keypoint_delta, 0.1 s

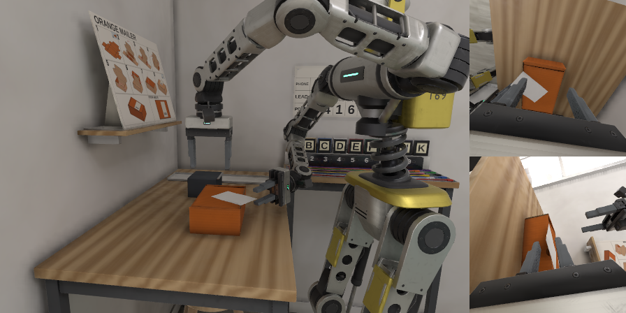R 72 271 827, -75 12 -65, -8 -99 -9, 30. L -62 154 739, 1 100 7, -99 0 16, 80. Base. Camera 349, 0 18 98, 100 -1 0

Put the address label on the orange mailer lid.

R486501488501500499500500499 B500500500
